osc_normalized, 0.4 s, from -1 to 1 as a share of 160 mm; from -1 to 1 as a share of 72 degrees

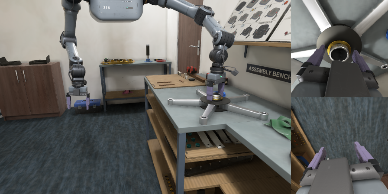R 172 -295 -11, 4 -11 -99, -21 -97 10, 94. L 485 406 60, 0 1 -100, -34 94 1, 91. Base. Camera 1268 -228 363, -91 29 -30, 31 95 -3

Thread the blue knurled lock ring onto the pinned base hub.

[0.000, 0.000, 0.000, 0.000, 0.000, 0.000, -1.00, -0.082, -0.030, 0.257, 0.018, -0.011, 0.027, -0.93, 0.000, 0.000, 0.000]
